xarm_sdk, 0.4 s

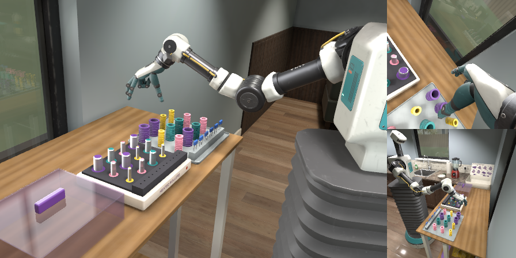R 630 -403 178, 0 0 -100, 100 5 0, 96, tips 15 -12 123, 23 106 124, 6 106 125, -10 40 66, -21 39 59. Base. Camera 352 794 601, 7 -91 -40, -99 -11 7
arm.set_servo_cartesian([630.3, -403.1, 177.9, -179.8, -0.1, 92.6])
arm.set_gripper_position(850)
arm.move_thumb(15.0, -12.3, 123.0)
arm.move_index(23.2, 105.5, 124.3)
arm.move_middle(5.9, 106.3, 125.3)
arm.move_ring(-9.9, 40.0, 66.1)
arm.move_little(-21.3, 39.2, 59.4)
base.move(0.0, 0.0, 0.0)

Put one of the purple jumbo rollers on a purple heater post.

arm.set_servo_cartesian([629.4, -402.9, 171.7, -179.8, -0.2, 92.7])
arm.set_gripper_position(761)
arm.move_thumb(15.0, -0.3, 124.0)
arm.move_index(23.2, 90.5, 125.3)
arm.move_middle(5.9, 94.3, 125.3)
arm.move_ring(-10.1, 40.1, 66.5)
arm.move_little(-21.1, 39.2, 59.2)
base.move(0.0, 0.1, 0.0)
